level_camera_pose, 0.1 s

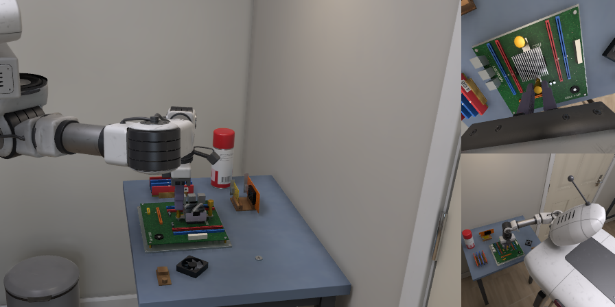R -94 655 1315, 0 100 0, 14 0 -99, 15. Base. Camera 725, 2 36 93, 100 -6 0
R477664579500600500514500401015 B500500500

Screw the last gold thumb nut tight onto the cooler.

R477664579500600500463500407011
